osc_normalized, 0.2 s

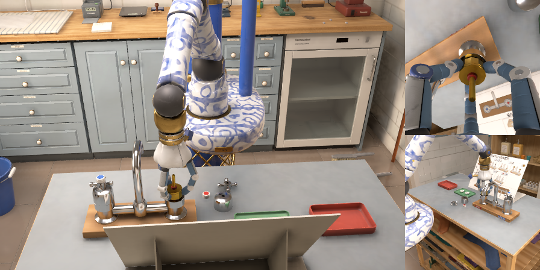R 541 -124 942, 1 0 -100, 85 52 1, 33, tips 0 -24 145, 18 16 145, -24 9 145. Base. Camera 1412 -103 1616, -86 5 -51, 6 100 -1

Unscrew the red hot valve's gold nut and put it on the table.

[-0.002, -0.001, 0.000, -0.001, 0.000, 0.347, 0.74, 0.000, 0.000, 0.000, 0.000, 0.000, 0.000, 0.001, 0.005, -0.007, 0.000, 0.000, 0.000]
